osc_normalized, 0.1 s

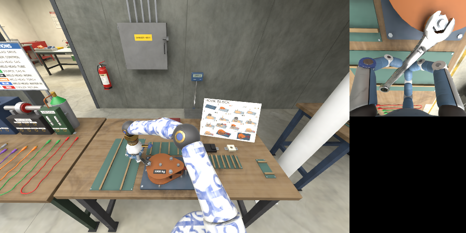R 504 379 67, 1 2 -100, -87 50 1, 13, tips 0 -21 132, 5 8 132, -10 7 131. Base. Camera 26 151 745, 80 0 -60, -1 -100 0

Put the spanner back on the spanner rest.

[0.015, -0.010, -0.002, 0.001, 0.002, -0.046, 1.00, 0.000, 0.000, 0.000, 0.000, 0.000, 0.000, 0.000, 0.000, 0.000, 0.000, 0.000, 0.000]
